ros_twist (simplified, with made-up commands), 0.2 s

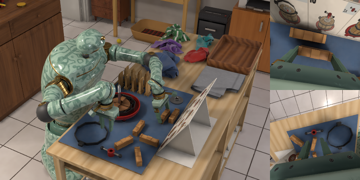R 536 -371 192, 0 1 -100, -100 0 0, 35. L 664 19 33, 27 1 -96, -1 -100 -1, 100. Base. Camera 1235 -1454 1297, -37 73 -57, 89 46 1

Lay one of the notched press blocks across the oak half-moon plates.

right_twist: {linear: {x: 0.000, y: 0.000, z: 0.000}, angular: {x: 0.00, y: 0.00, z: 0.00}}
right_gripper: {position: 0.035}
left_twist: {linear: {x: 0.003, y: 0.004, z: -0.001}, angular: {x: 0.00, y: 0.00, z: 0.00}}
left_gripper: {position: 0.090}
cmd_vel: {linear: {x: 0.000, y: 0.000}, angular: {z: 0.00}}
